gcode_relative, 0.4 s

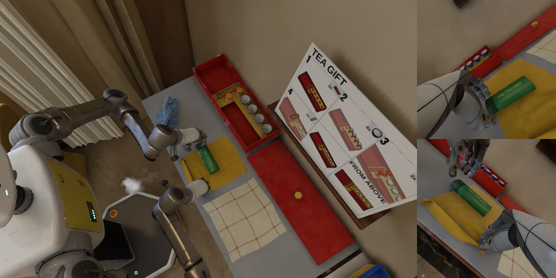R 470 -79 20, 0 0 -100, 99 12 0, 0, tips 18 46 135, 26 56 136, 8 56 137, -11 52 131. L 544 89 88, 0 -1 -100, -100 -1 0, 43, tips 14 -21 134, 25 -80 135, 6 -81 135, -11 -81 132. Base. Camera 448 -347 1169, 14 37 -92, 88 -48 -6

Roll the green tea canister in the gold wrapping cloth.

T2 G91 G1 X13.4 Y-14.8 Z-5.9 A-5.2 B-0.4 C-1.0 S67.1
T2 M100 (thumb) -0.7 8.3 0.0
T2 M100 (index) 0.0 -8.7 0.0
T2 M100 (middle) 0.0 -8.7 0.1
T2 M100 (ring) 0.0 -8.6 -1.0
